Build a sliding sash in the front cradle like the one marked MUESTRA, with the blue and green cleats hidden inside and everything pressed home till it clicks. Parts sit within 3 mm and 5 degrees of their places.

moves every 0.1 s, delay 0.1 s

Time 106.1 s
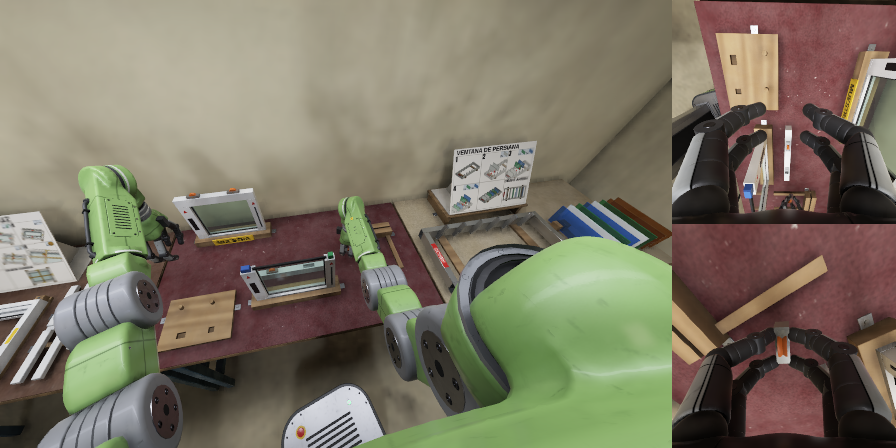C549 R510698387500600500476500403009t519486644i518511644m482512645r482487645e529628311 L376642350500600500481500598040t518528647i518472646m482471646r482528647e415590283

R450497483500483500500t500519491i500473485m500470483r500530483
R451498483500483500500
R451499483500483501500
R450499483499484501500
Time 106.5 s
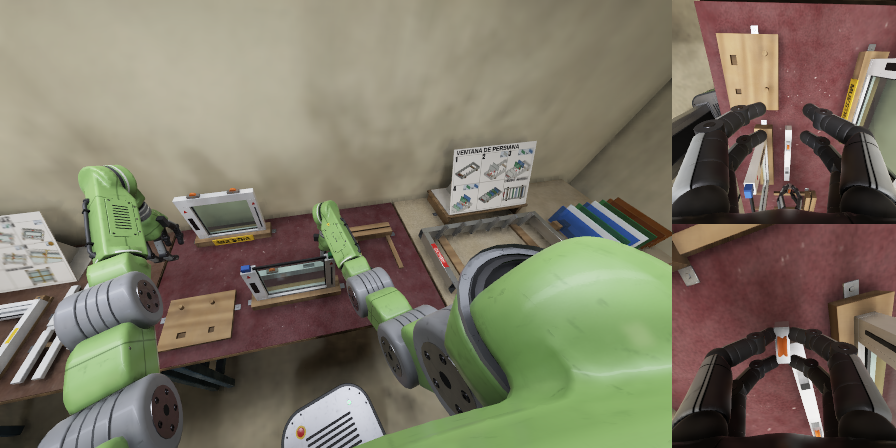C549 R489697380500600501502500400010t519485645i518511644m482512645r482487645e521628309 L376642350500600500481500598040t518528647i518472646m482471646r482528647e415590283

R452499484500486501500t500520490i500471483m500468481r500532482
R461499486500489501500
R471499489500492500500t500523488i500467480m500464477r500535478
R485498494t499520490i500471483m500468481r500532481
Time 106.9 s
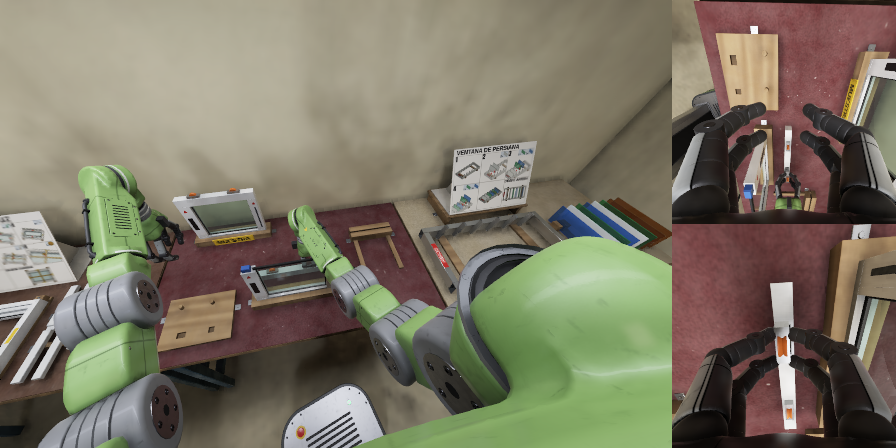C549 R473698375500600500518500402010t519485645i518511644m482512645r482487645e514626309 L376642350500600500481500598040t518528647i518472646m482471646r482528647e416590283

R496499497500499501500t499519491i500473485m500470483r500530483
hold
Rt500519491
hold
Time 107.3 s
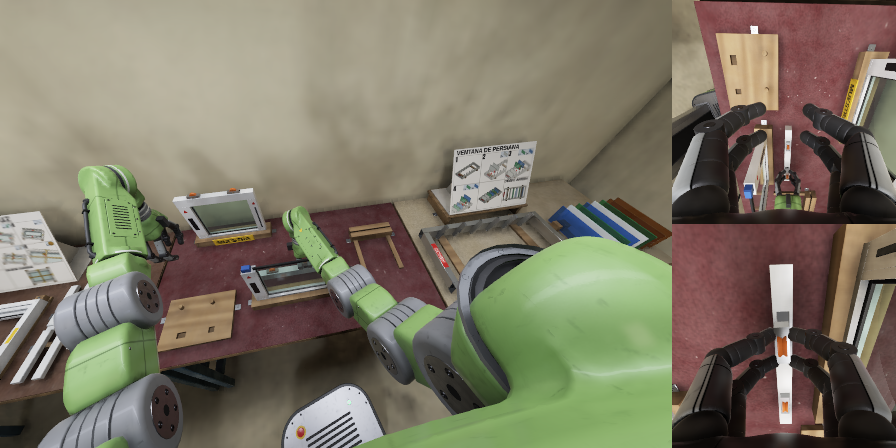C549 R470697374500600500520500402010t518485645i518511644m482512645r482487645e512625309 L376642350500600500481500598040t518528647i518472646m482471646r482528647e415590283

hold
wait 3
R502499499
hold
hold
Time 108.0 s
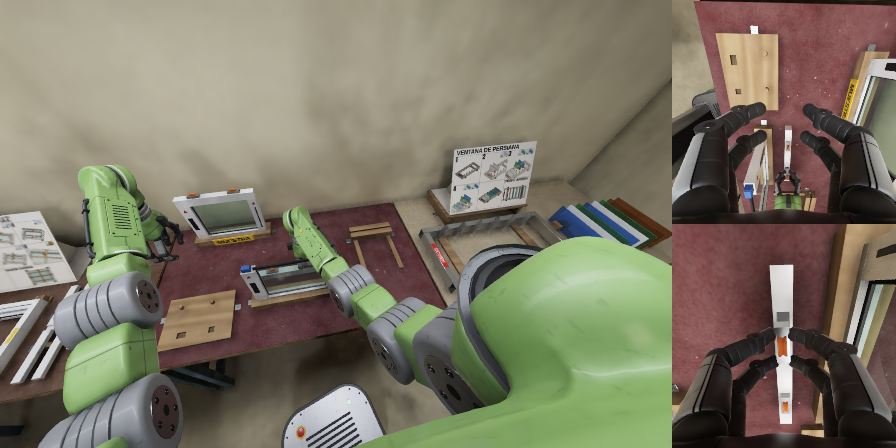C549 R470697374500600500520500402010t518485645i518511644m482512645r482487645e513626309 L376642350500600500481500598040t518528647i518472646m482471646r482528647e415590283

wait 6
R502500499
R504501500500502499500
R505502500500503499500
R504502500
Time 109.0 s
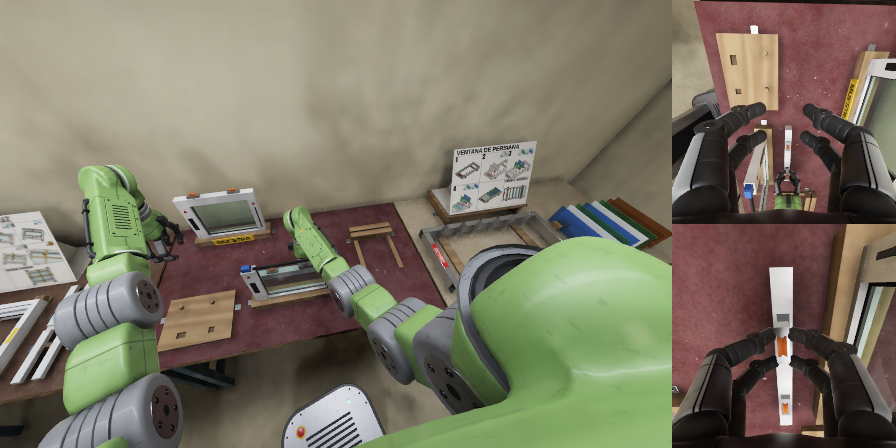C549 R471698374500600500519500402010t518485645i518511644m482512645r482487645e513626309 L376642350500600500481500598040t518528647i518472646m482471646r482528647e415590283

R503503499500501500500
R502503499
R501504499
R501505499
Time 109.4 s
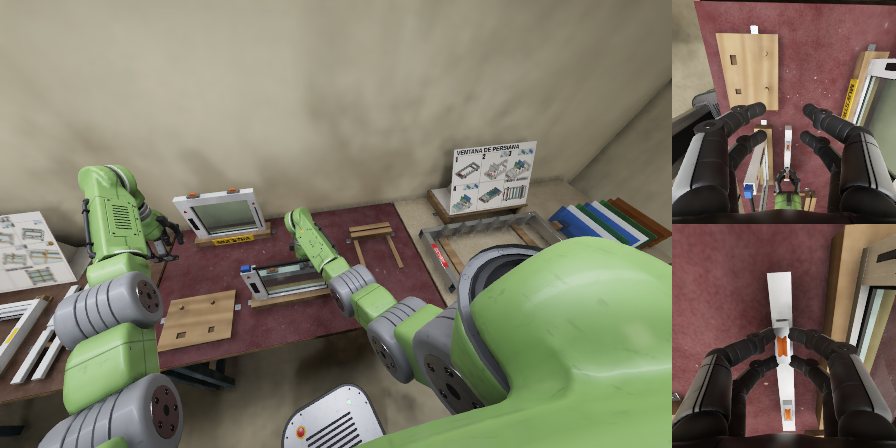C549 R472700374501600500517500401010t518485645i518511644m482512645r482487645e513626309 L376642350500600500481500598040t518528647i518472646m482471646r482528647e415590283

R501505499
R501505499
R501505498
hold
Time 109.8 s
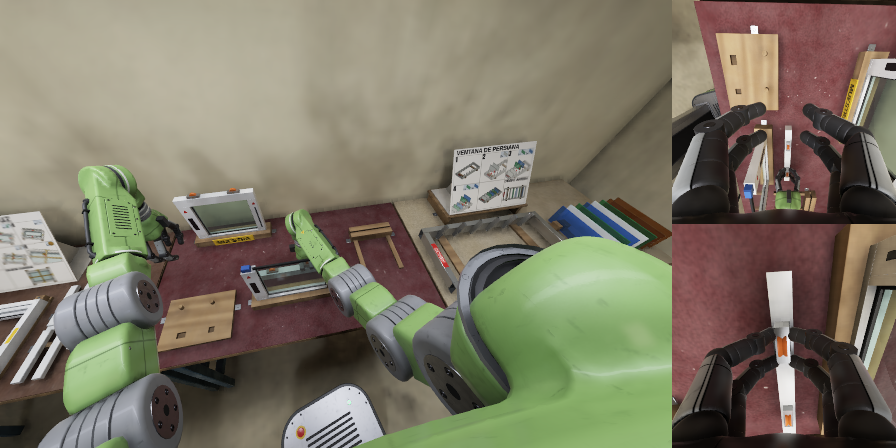C549 R472702374501600500516500401010t518485645i518511644m482512645r482487645e513626310 L376642350500600500481500598040t518528647i518472646m482471646r482528647e415590283

hold
R501500499t500518492i500475487m500472484r500528485
Rt500508497i500489496m500487495r500513495
R501499499t500499500i500500501m500500501r500500501
Rt500499500i500501500m500501500r500499500
